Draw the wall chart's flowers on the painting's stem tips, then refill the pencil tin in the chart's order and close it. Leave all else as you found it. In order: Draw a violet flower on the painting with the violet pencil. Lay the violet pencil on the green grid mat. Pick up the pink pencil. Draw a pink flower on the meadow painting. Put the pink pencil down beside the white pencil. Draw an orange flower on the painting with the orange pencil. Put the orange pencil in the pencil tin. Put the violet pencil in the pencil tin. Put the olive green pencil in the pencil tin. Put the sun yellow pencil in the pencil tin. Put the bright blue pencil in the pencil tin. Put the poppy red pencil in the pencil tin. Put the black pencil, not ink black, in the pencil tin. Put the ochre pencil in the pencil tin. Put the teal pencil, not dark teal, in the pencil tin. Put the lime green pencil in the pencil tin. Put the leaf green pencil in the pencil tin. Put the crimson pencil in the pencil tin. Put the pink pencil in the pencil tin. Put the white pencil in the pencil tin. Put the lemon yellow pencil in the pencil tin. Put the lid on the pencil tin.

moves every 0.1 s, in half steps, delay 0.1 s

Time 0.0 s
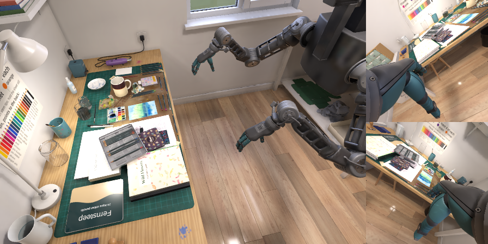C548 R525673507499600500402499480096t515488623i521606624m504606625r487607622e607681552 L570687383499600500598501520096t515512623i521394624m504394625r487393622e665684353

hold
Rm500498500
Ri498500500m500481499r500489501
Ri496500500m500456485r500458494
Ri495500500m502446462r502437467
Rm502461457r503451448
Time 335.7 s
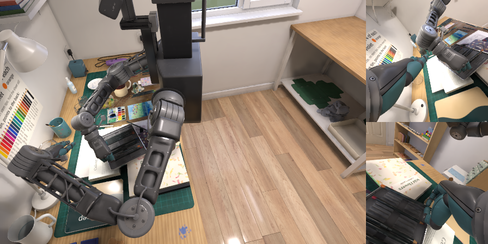C548 R407704376511599507554500416000t517536606i519553607m506545562r490544556e407652479 L379665348500600500533500406029t556396574i527357597m504346602r482355598e462644291

R500514500 L500508500
hold
hold
R500500500
Rt500512494i504485487
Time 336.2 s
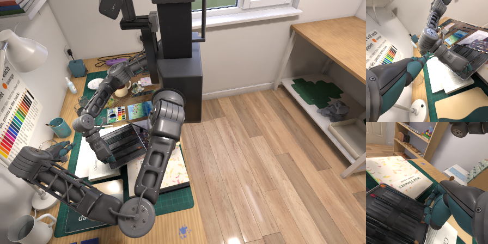C548 R407705376511599507554500416000t517536606i519553607m506545562r490544556e407653479 L379666348500600500533500406029t556396574i527357597m504346602r482355598e462644291

R502504502t499510496i503487489
R504508501t499508497i503488490
R505510503500500502500t499506498i503489491
R505510503500498502500t499505498i502491492
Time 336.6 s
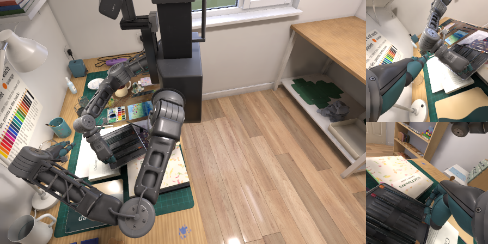C548 R407706377510599507554500416000t517536606i519553607m506545562r490544556e407654479 L379666348500600500533500406029t556396574i527357597m504346602r482355598e462644291

R505510503i502491493
R504512501i502492494
R504510501t500505499i501493495
R505510503500498500500
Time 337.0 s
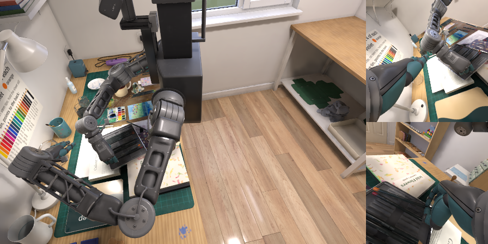C548 R408708377510599507554500416000t517536606i520553607m506545562r490544556e408655479 L379666348500600500533500406029t556396574i527357597m504346602r482355598e462644291

R505510503i500494495
R502510502t500504498
R502510502
R502510502
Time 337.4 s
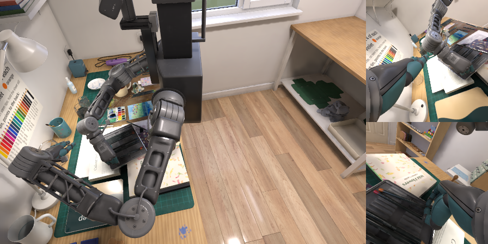C548 R409710378510599507555500416000t516535607i519553607m506545562r490544556e408656480 L379666348500600500533500406029t556396574i527357597m504346602r482355598e462644291

R502510502
R502510500i501494496
R500510500
R500508500
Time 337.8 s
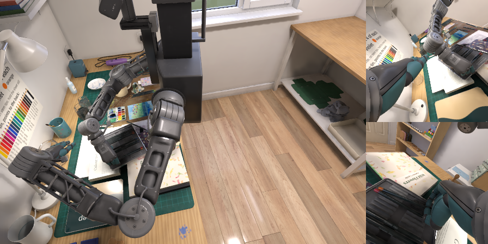C548 R409713378510599507555500416000t516535606i519553607m506545562r490544556e408657480 L379666348500600500533500406029t556396574i527357597m504346602r482355598e462644291

R500508500
R500508500
R500508500
R500506500
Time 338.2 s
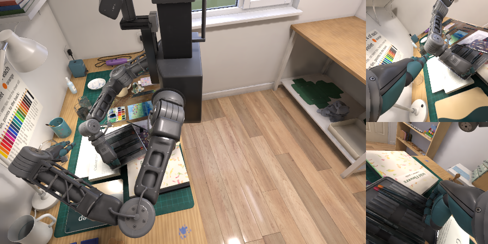C548 R409714378510599507555500417000t516535606i519553607m506545562r490544556e409658480 L379666348500600500533500406029t556396574i527357597m504346602r482355598e462644291

R500506500
R500508500
R500508500
R500508500
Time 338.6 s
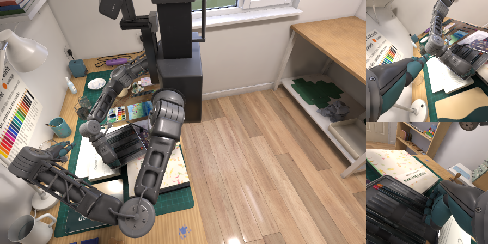C548 R409716378510599507555500417000t516535606i519553607m506545562r490544556e409659480 L379666348500600500533500406029t556396574i527357597m504346602r482355598e462644291

R500500500
hold
hold
Rt501505498
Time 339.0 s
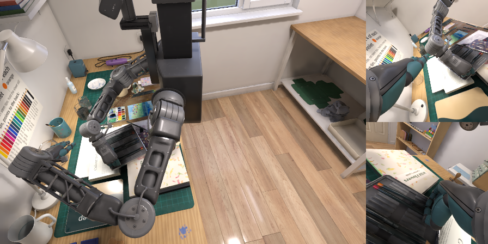C548 R409716378510599507555500417000t516535606i519553607m506545562r490544556e409659479 L379666348500600500533500406029t556396574i527357597m504346602r482355598e462644291

hold
hold
R502498500
hold
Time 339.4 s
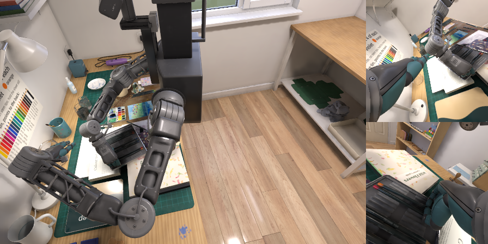C548 R409715378510599507555500417000t516535606i519553607m506545562r490544556e409659480 L379666348500600500533500406029t556396574i527357597m504346602r482355598e462644291

hold
hold
R500488500
R500476500
R498476500498504500500
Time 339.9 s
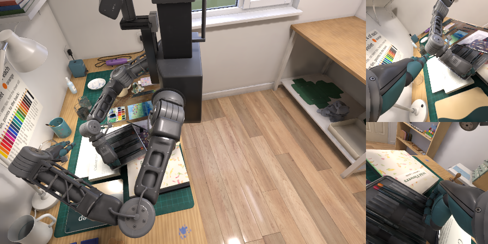C548 R410713378510599507555500416000t517535606i519553607m506545562r490544556e409658480 L379666348500600500533500406029t556396574i527357597m504346602r482355598e462644291

R498484500
R498492502500504500500
R500496500
Rt501505498i501495497
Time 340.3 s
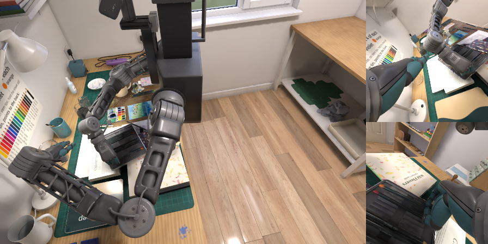C548 R409711378510599506553500415000t517535606i519553607m506545562r490544556e408657481 L379666348500600500533500406029t556396574i527357597m504346602r482355598e462644291

hold
hold
R500504500
R500508500
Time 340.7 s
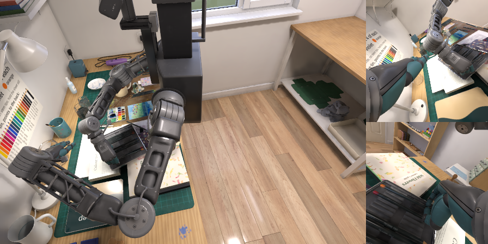C548 R409711378510599506553500415000t517535606i519553607m506545562r490544556e408657481 L379666348500600500533500406029t556396574i527357597m504346602r482355598e462644291

R500510500
R500508500
R500508500502500500500
R502508500
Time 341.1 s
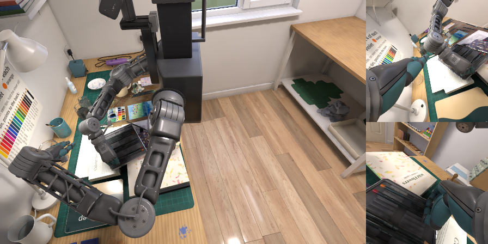C548 R409713378510599506553500415000t517535606i519553607m506545562r490544556e409658481 L379666348500600500533500406029t556396574i527357597m504346602r482355598e462644291

R502508500
R500508500
R500508500
R500508500
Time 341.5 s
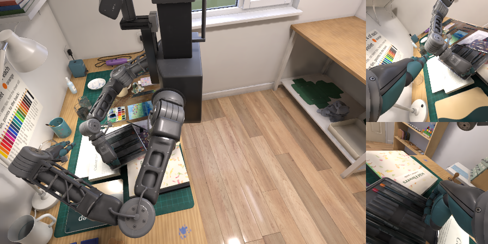C548 R409714378510599507553501415000t517535606i519553607m506545562r490544556e409659480 L379666348500600500533500406029t556396574i527357597m504346602r482355598e462644291

R500508500
R500508500
R500508500
R500500500
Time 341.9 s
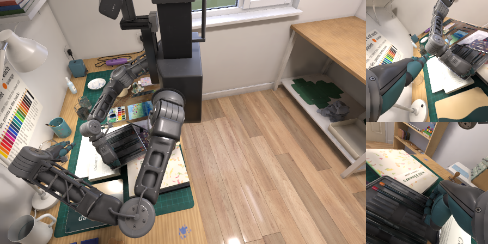C548 R409716378510599507553500415000t517535606i519553607m506545562r490544556e409659480 L379666348500600500533500406029t556396574i527357597m504346602r482355598e462644291

hold
hold
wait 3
R500498500
hold
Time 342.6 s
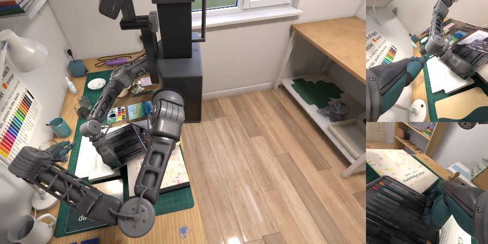C548 R409715378510599507553500415000t517535606i519553607m506545562r490544556e409659480 L379666348500600500533500406029t556396574i527357597m504346602r482355598e462644291

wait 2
Rt501503499i501497498
Rt499500500i500499500
Rt500498500i500502500
Rt500495500i499504500
Rt500495501i499505500
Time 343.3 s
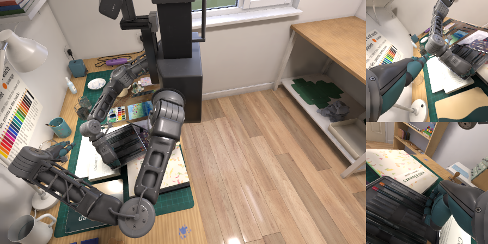C548 R409715378510599507553500415001t517534606i519555607m506545562r490544556e409659480 L379666348500600500533500406029t556396574i527357597m504346602r482355598e462644291

Rt500499500i499506500m500499505r500498504
hold
Rm500499504r500499504
hold
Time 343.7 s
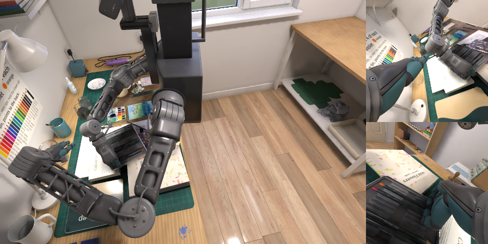C548 R409715378510599507553501415006t517532606i518561607m506544567r490542559e409659480 L379666348500600500533500406029t556396574i527357597m504346602r482355598e462644291

hold
R499484504500502500500
R494470513498506500500m500500502r500499501
R482470537498516502500m500500504r500499503
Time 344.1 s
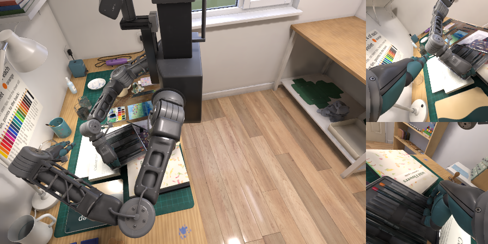C548 R409713378510599507552500414005t517532606i518561607m506544568r490542561e408658482 L379666348500600500533500406029t556396574i527357597m504346602r482355598e462644291

R469480563498528502500t501500500m500500502r500499504
R462488581499534504500m500500502
R461496589499538504500m500500502r500500502e503488609
R464500591499538504500i500500501
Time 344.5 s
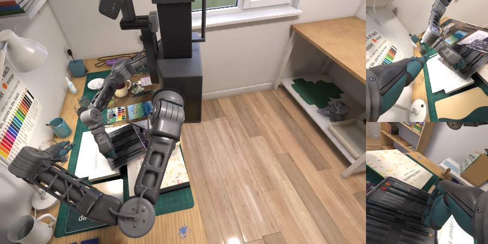C548 R403709392508600503533500406005t518532606i518562607m506544571r490541565e408656502 L379666348500600500533500406029t556396574i527357597m504346602r482355598e462644291

R470502592500538502500m500500502r500500501
R480502592500538502500m500500502
R488502593501538504500
R499502595501538504500
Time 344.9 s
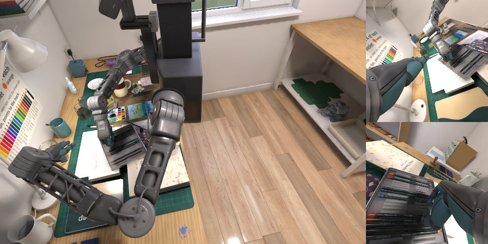C548 R397709411506600500505500400005t518532606i518562608m506543573r490541566e414655525 L379666348500600500533500406029t556396574i527357597m504346602r482355598e462644291

R507502596501538504500
R517502598501538504500e560482598
R526504599503538504500
R530508601503538504500
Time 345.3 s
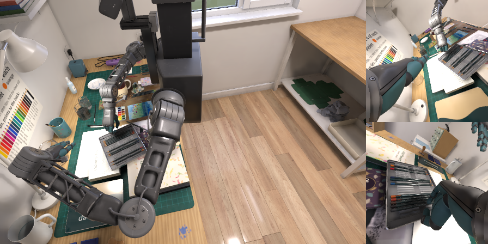C548 R400710434502600499474500403005t518532606i518562608m506543574r490541566e426652545 L379666348500600500533500406029t556396574i527357597m504346602r482355598e462644291

R532512598503538504500
R529524583503532504500
R522536561502524502500
R511538533
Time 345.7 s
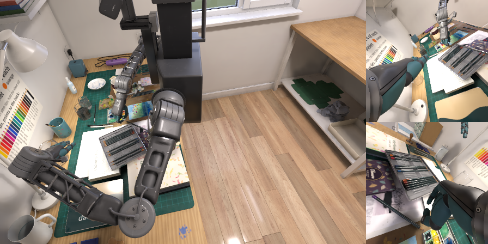C548 R405713450500600500453500411005t518532606i518562608m506543574r490541566e443650559 L379666348500600500533500406029t556396574i527357597m504346602r482355598e462644291

R504532510
R498520500
hold
hold
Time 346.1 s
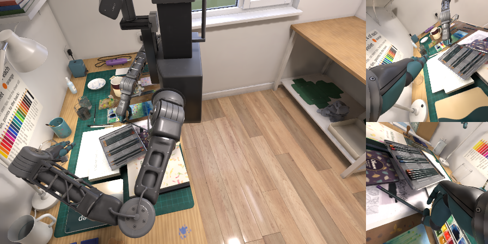C548 R405719453500600500451500413005t518532606i518562608m506543574r490541566e444652559 L379666348500600500534500406029t556396574i527357597m504346602r482355598e462644291

hold
R502502500
R504506499
R506508499
R506510499
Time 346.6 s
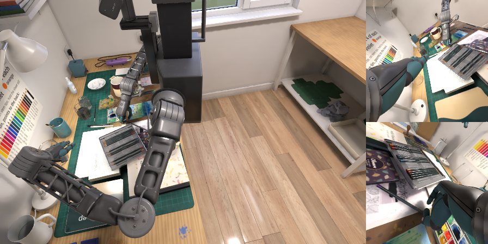C548 R406720453500600500451500413005t518532606i518562608m506543574r490541566e444652559 L379666348500600500533500406029t556396574i527357597m504346602r482355598e462645291

R506512499
R506512499
R504510499
R502510500
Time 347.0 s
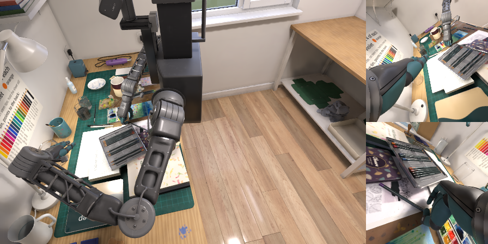C548 R407722453500600500451500413005t518532606i518562608m506543574r490541566e445653559 L379666348500600500533500406029t556396574i527357597m504346602r482355598e462645291

R502510500500498500500
R502510500
R500510500
R500512500
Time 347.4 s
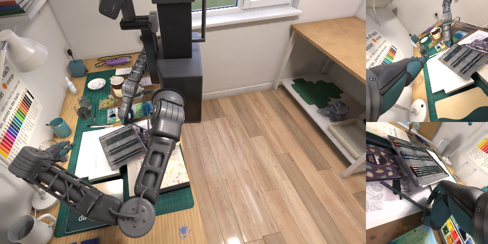C548 R407724453500600500452500412005t518532606i518562608m506543574r490541566e445654559 L379666348500600500533500406029t556396574i527357597m504346602r482355598e462645291

R500512500
R500512500
R500510500
R500510500
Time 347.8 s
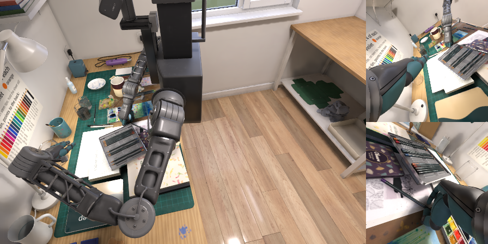C548 R407727453500600500452500412005t518532606i518562608m506543574r490541566e445655558 L379666348500600500533500406029t556396574i527357597m504346602r482355598e462645291

R500500500
hold
Ri500501500
hold
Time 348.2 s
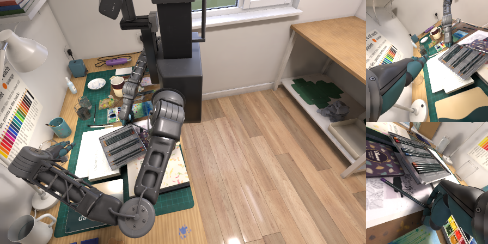C548 R407727453500600500452500412005t518532606i518562608m506543574r490541566e445655558 L379666348500600500533500406029t556396574i527357597m504346602r482355598e462645291

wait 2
R500502500t500502500i500498500
Rt500504500i500495500
hold
Rt500503500i501496500
Ri501496500
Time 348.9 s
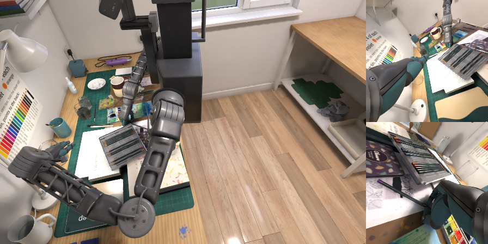C548 R407727453500600500452500412000t518536606i518558607m506543574r490541566e445655558 L379666348500600500533500406029t556396574i527357597m504346602r482355598e462644291

Ri501496500
Rt500498500i499500500
Rt500501499i500497499m500500499r500500499
R500500502t500504498i500496498m500500497r500500497
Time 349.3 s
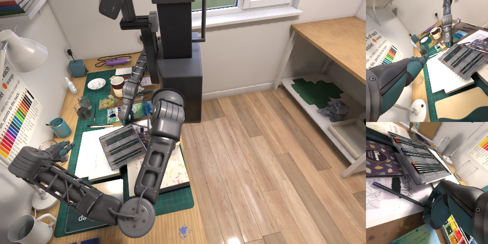C548 R407727453500600500452500412000t518535606i519556607m506543574r490541566e445655558 L379666348500600500533500406029t556396574i527357597m504346602r482355598e462645291

R500486502t501505498i501495498
R500464500t501505498i501495498m500500497r500500497
R499436496t500506497i501494497m500500497r500500497
R499418492500498500500m500500497
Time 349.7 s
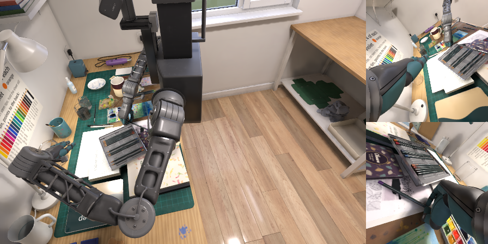C548 R408722453500600500452500412000t518537606i519555608m507544570r490541562e445653559 L379666348500600500533500406029t556396574i527357597m504346602r482355598e462645291

R498412474500488500500m500500497r500500497
R497420452500476498500m500500497
R495442432500468498500m500500497r500501497
R496466424500464498500e427500445
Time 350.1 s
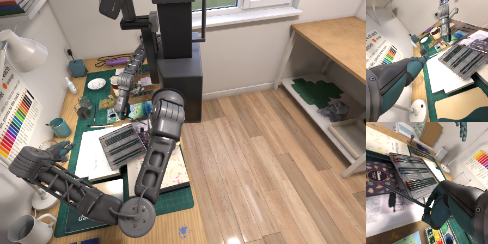C548 R407705446500600500462500407000t518537606i519555608m507544566r490541559e436649555 L379666348500600500533500406029t556396574i527357597m504346602r482355598e462645291

R498484419498464498500m500501498r500501498e430504438
R498492419498462498500
R498502419500462498500
R498506419500462498500m500501499r500501499
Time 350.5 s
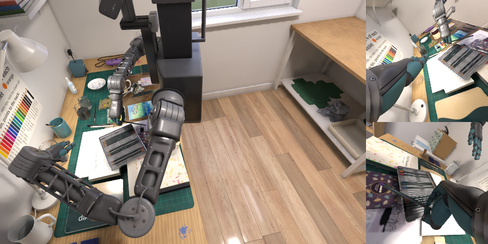C548 R407702429501600500489500401000t518537606i519555608m507545564r490542556e421651540 L379666348500600500533500406029t556396574i527357597m504346602r482355598e462644291

R498508421500464498500
R498510421498464498500
R498510421498462500500
R498510421500462500500
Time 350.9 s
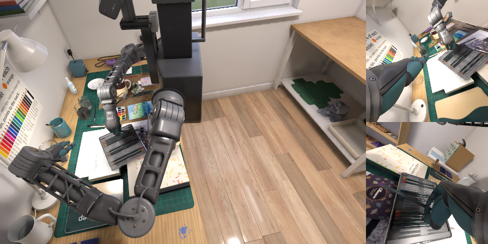C548 R406704413503600501516500401000t518537606i519555608m507545563r490543556e412654522 L379666348500600500533500406029t556396574i527357597m504346602r482355598e462644291

R498512421500462500500e471506403
R498512421500464498500e477504402
R497512430500468500500
R497512444500474500500
